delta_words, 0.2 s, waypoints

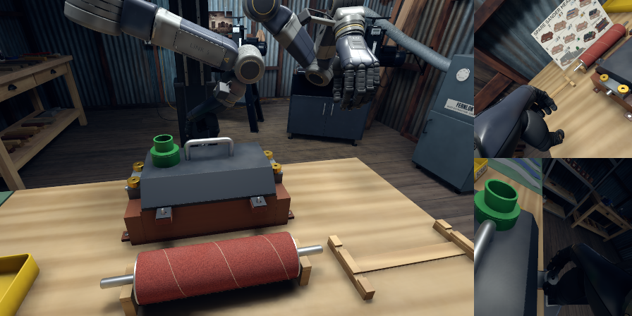R -89 289 593, 0 100 -1, -96 0 27, 21, tips 16 30 124, 23 65 125, 6 67 124, -10 43 56, -22 42 51. L 242 161 567, 0 100 0, -5 0 100, 37, tips 14 -21 124, 21 -73 125, 4 -73 125, -12 -74 122, -28 -76 109. Base. Camera 397, 0 48 88, 100 0 0

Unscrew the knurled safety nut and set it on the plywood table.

R down 1 away 3 tipaway 1 cw 6 close 13t499501500m500500500r500500499l501500500 L right 0t500500500i500500500m500500500r500500500l500500500 B500500500
